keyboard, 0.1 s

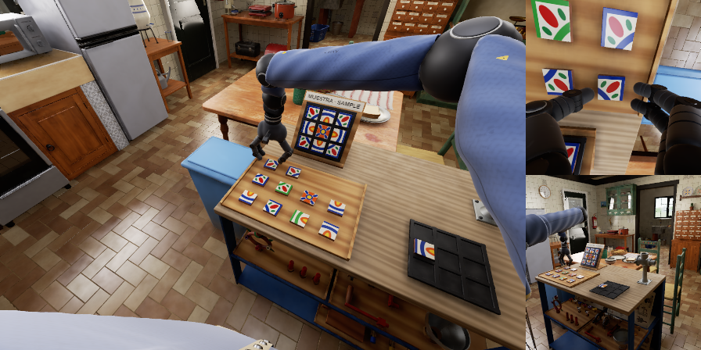R 31 588 679, -2 100 1, -92 -2 40, 61, tips 0 -43 169, 15 41 171, -15 41 171. Base. Camera 645, 0 71 70, 100 0 0

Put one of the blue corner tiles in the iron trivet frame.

> d1 f9 s1 x1
